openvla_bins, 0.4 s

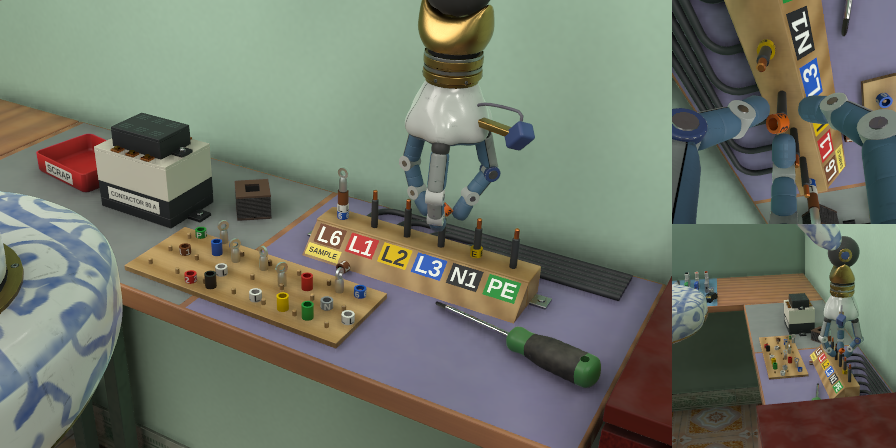R 115 -16 959, -1 88 48, -97 10 -20, 25, tips 0 -20 147, 18 10 146, -18 10 146. Base. Camera 1243, 1 -88 -48

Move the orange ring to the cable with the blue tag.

126 126 126 128 128 128 45 128 128 128 128 128 128 128 128 128 128 128 128
